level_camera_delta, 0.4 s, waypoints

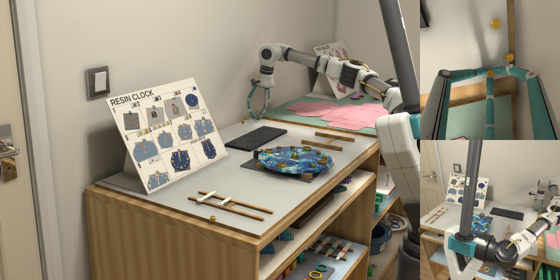R 211 559 2114, -14 98 10, -29 -14 95, 11, tips 0 -11 199, 11 7 199, -10 6 200. Base. Camera 1418, 0 30 95, 100 0 0

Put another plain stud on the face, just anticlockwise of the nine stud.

R500460499500500500489t500507498i490494496m511493495 B500500500
